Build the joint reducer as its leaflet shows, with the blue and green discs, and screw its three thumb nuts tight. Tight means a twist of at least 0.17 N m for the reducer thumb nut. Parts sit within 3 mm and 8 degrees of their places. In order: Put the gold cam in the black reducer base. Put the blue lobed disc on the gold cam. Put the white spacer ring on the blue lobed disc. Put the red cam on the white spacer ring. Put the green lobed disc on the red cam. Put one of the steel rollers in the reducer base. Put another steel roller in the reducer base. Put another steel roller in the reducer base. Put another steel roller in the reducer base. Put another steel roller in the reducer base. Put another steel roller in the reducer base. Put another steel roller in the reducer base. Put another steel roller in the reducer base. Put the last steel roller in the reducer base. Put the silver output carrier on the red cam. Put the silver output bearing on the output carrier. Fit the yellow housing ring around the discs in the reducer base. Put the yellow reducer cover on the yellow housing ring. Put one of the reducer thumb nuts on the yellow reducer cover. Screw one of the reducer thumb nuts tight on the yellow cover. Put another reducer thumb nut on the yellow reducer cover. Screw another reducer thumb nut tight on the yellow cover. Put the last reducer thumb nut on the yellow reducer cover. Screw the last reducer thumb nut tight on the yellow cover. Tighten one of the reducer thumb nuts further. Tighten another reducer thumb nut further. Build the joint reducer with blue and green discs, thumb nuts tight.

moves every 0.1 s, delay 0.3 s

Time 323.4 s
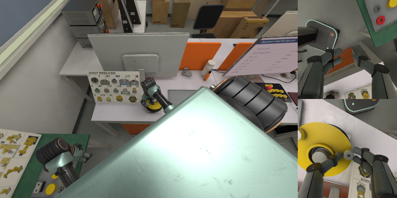C560 R497686347497600499416497446023t500480646i512520647m488520646e547628284 L409669258500600500416500554024t500521645i512481647m488480646e457628197

R499499500500445500500t500505500i500495500m500495500
R499499499501444500500
R499499499501457500500t500505500i500495500m500501500
R500499499500479500500t500502499i500498499m500499499
Rt500505497i500496498m500496498
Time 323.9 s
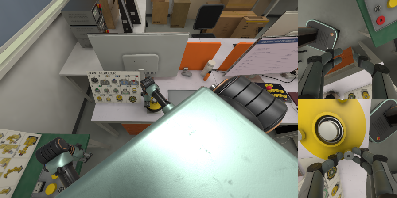C560 R497686347500600497504497400019t500482646i512518647m488518647e545628285 L409669257500600500416500554024t500521645i512481647m488480646e457628197

Rt500508496i500494497m500492497
Rt500510497i500493498m500492498
Rt500509497i500494498
hold
R500498498
hold
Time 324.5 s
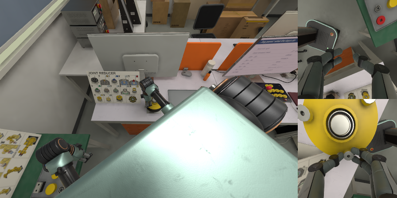C560 R496686347501600497533497406015t500484645i512516646m488517646e544628285 L409669257500600500416500554024t500521645i512481647m488480646e457628196

hold
R500498499500523500500
R501499499500546500500
R502499498500554500500
R501498498500554500500
R501499498500555500500
R501499498500556500500
